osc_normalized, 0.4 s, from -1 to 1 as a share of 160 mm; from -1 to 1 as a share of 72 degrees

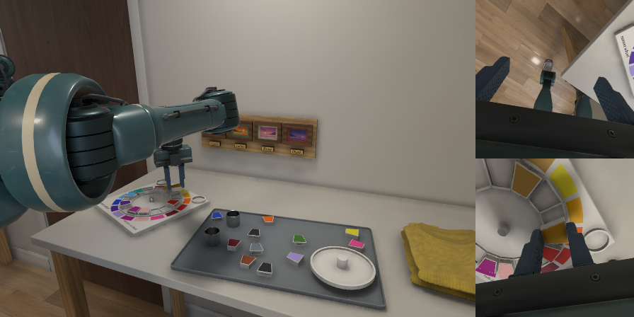R 557 -250 61, -1 -1 -100, 34 -94 1, 30. L 499 162 221, 0 0 -100, 0 -100 0, 110. Base. Camera -356 -425 450, 95 -2 -32, -3 -100 -2

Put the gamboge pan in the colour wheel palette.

[0.019, 0.010, -0.058, 0.000, 0.000, 0.000, 0.50, 0.000, 0.000, 0.000, 0.000, 0.000, 0.000, -1.00, 0.000, 0.000, 0.000]
